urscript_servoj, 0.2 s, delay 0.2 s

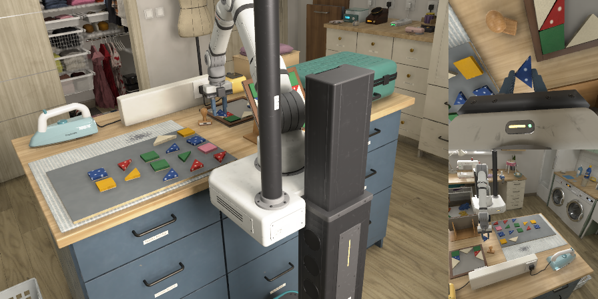R joints 13 37 102 1 41 -2, 589 -117 75, 0 1 -100, -20 -98 -1, 35. Torso joints 593. Base. Camera -760 692 683, 77 -46 -45, -55 -83 -8
servoj([0.2199, 0.6476, 1.7772, 0.0099, 0.7223, -0.0273])
rq_move(175)
set_torso([0.593])
set_base([0.000, 0.000, 0.0000])

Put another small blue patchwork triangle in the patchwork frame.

servoj([0.3660, 0.7992, 1.4697, 0.0060, 0.8792, 0.2628])
rq_move(182)
